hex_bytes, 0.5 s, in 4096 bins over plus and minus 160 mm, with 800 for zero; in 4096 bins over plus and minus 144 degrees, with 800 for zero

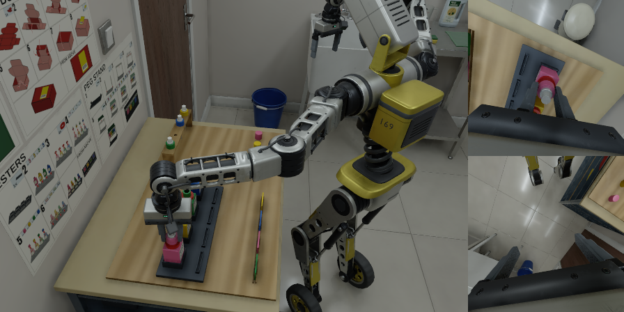R 373 604 1388, 0 100 0, -82 0 -57, 110. L -144 771 597, 0 100 0, -100 0 -4, 31. Base. Camera 899, 1 64 77, 100 -2 0

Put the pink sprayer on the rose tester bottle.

8008008008008008000008027F58068057F9B09CE8800800800
